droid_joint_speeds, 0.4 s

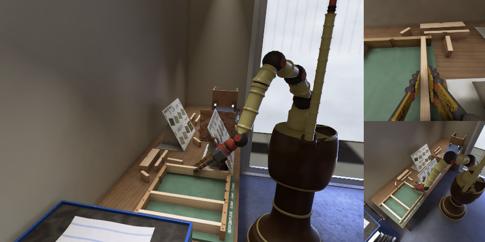R joints -66 45 15 96 -105 36 -32, 465 589 861, 71 19 -68, 26 -96 0, 18. Torso joints 245. Base. Camera -26 1722 1506, 44 -85 -30, -88 -47 2

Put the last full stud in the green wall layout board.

[0.01, 0.02, 0.02, -0.02, -0.03, -0.02, 0.04, 0.77, 0.000, 0.000, 0.000, 0.000]
